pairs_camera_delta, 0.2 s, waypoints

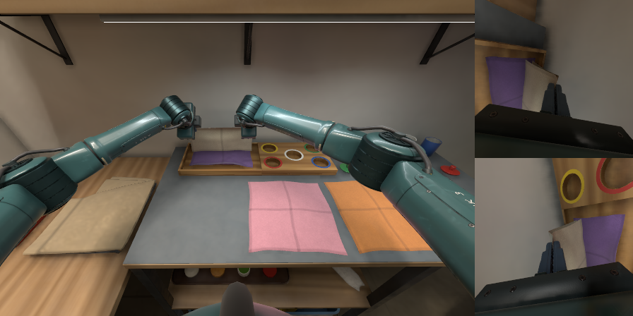R 37 -114 689, 1 5 100, 0 100 -5, 2. L -164 -112 691, -1 6 100, 0 -100 6, 2. Base. Head 0 38. Camera 480, 0 -79 -61

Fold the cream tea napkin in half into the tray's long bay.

R: position x=+2 y=-15 z=+35 rotation rx=+2.4 ry=-0.2 rz=-0.2 grip=-2 | L: position x=-1 y=-13 z=+35 rotation rx=+2.0 ry=-0.4 rz=-0.3 grip=-2 | base forward=+0 left=+1 turn_left=+0.0
